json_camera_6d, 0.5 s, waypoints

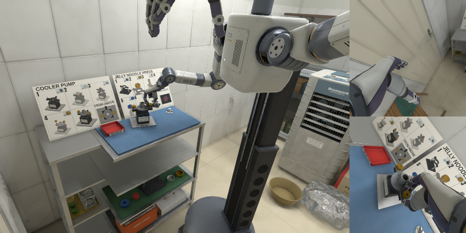R -149 -77 1275, -6 88 47, -95 -20 25, 19, tips 15 30 124, 24 64 125, 6 64 126, -10 42 57, -22 42 52. L 23 -148 348, -6 88 47, 97 -5 22, 96, tips 15 12 123, 21 -106 124, 4 -106 125, -13 -107 122, -28 -104 102. Camera 676, 6 -88 -47
{"right": {"position": [-0.149, -0.077, 1.275], "rotation": [-0.315, 0.430, -0.846, -0.947, -0.198, 0.252], "gripper": 0.019, "thumb": [0.015, 0.030, 0.124], "index": [0.024, 0.064, 0.125], "middle": [0.006, 0.064, 0.126], "ring": [-0.010, 0.042, 0.057], "little": [-0.022, 0.042, 0.052]}, "left": {"position": [0.023, -0.148, 0.348], "rotation": [-0.218, -0.468, 0.857, 0.974, -0.051, 0.220], "gripper": 0.096, "thumb": [0.015, 0.012, 0.123], "index": [0.021, -0.106, 0.124], "middle": [0.004, -0.106, 0.125], "ring": [-0.013, -0.107, 0.122], "little": [-0.028, -0.104, 0.102]}}

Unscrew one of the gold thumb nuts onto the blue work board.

{"right": {"position": [-0.151, -0.078, 1.277], "rotation": [-0.821, 0.224, -0.525, -0.568, -0.414, 0.711], "gripper": 0.027, "thumb": [0.015, 0.026, 0.124], "index": [0.024, 0.068, 0.125], "middle": [0.006, 0.067, 0.125], "ring": [-0.010, 0.041, 0.057], "little": [-0.022, 0.042, 0.051]}, "left": {"position": [0.023, -0.149, 0.348], "rotation": [-0.233, -0.467, 0.853, 0.971, -0.058, 0.234], "gripper": 0.096, "thumb": [0.015, 0.012, 0.123], "index": [0.021, -0.106, 0.124], "middle": [0.004, -0.106, 0.125], "ring": [-0.013, -0.107, 0.122], "little": [-0.028, -0.104, 0.102]}}
